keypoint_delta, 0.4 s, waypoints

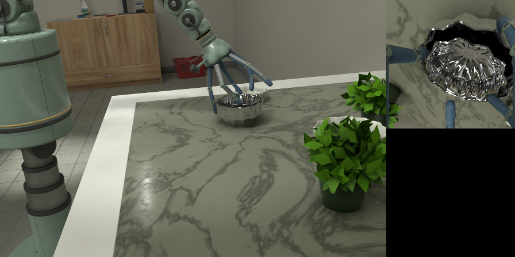R 139 353 1179, 53 84 -7, 38 -17 91, 92, tips 0 -61 191, 104 -34 189, 39 54 191, -17 23 188, -103 -33 190. Camera 446, -3 36 93, 100 7 0

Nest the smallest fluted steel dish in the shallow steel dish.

R500500500486507467513495533t500492500i527491483m505508500r478531503l470491481
